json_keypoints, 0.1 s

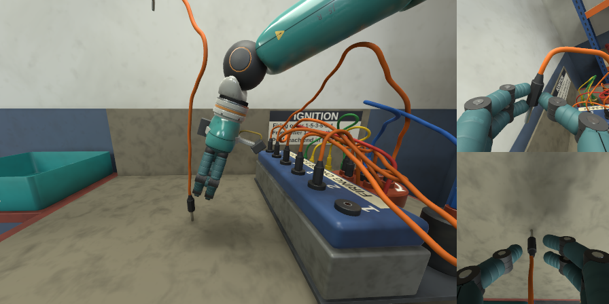R 498 18 928, 10 31 -95, -99 11 -7, 25, tips 0 -21 145, 12 20 147, -12 20 147. L 586 124 1325, 45 -89 -1, -74 -37 -56, 8, tips 0 15 145, 12 -10 146, -12 -12 146. Base. Head -4 13. Camera 201 -7 1071, 97 -7 -23, -7 -100 0
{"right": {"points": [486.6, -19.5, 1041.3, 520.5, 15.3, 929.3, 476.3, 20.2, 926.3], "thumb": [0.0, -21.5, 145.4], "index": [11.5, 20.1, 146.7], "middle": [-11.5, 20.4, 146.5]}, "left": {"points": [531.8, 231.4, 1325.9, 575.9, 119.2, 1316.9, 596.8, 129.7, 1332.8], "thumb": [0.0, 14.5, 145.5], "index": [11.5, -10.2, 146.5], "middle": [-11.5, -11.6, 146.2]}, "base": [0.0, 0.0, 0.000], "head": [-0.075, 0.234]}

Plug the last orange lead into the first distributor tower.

{"right": {"points": [486.6, -19.5, 1041.3, 520.7, 15.2, 929.3, 476.1, 20.2, 926.3], "thumb": [0.0, -21.7, 145.1], "index": [11.5, 20.5, 146.8], "middle": [-11.5, 20.6, 146.6]}, "left": {"points": [531.8, 231.4, 1326.0, 578.9, 120.8, 1319.3, 593.7, 128.2, 1330.5], "thumb": [0.0, 1.3, 139.7], "index": [11.5, -0.8, 142.5], "middle": [-11.5, -1.5, 142.1]}}
